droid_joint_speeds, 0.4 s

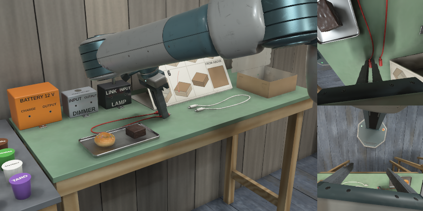R joints 108 12 -80 126 -68 90 -64, 362 21 332, 0 0 -100, 0 100 0, 128. L joints 70 35 -83 79 87 -69 -44, 690 172 16, 2 -30 -95, 100 8 0, 11. Torso joints 728. Base. Camera -399 702 522, 84 -40 -36, -43 -90 -2

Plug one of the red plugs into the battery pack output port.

[0.00, 0.00, 0.00, 0.00, 0.01, 0.00, 0.00, 0.00, 0.19, 0.20, 0.01, 0.28, -0.02, -0.05, 0.67, 1.00, -0.002, 0.000, 0.000, 0.000]
